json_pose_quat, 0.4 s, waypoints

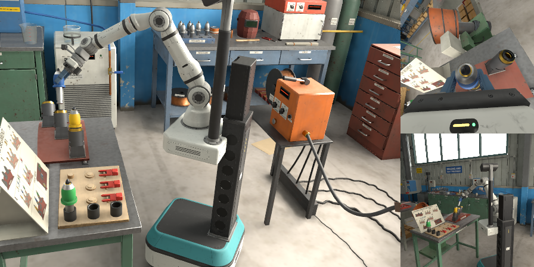R 667 292 288, 38 62 -69, 40 -78 -48, 48. Base. Camera -521 1813 999, 26 -85 -45, -94 -33 8
{"arm": {"position": [0.667, 0.292, 0.288], "rotation": [0.303, -0.908, -0.138, -0.253], "gripper": 0.048}, "base": [0.000, 0.000, 0.000]}

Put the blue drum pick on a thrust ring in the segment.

{"arm": {"position": [0.675, 0.284, 0.268], "rotation": [0.302, -0.913, -0.127, -0.244], "gripper": 0.033}}
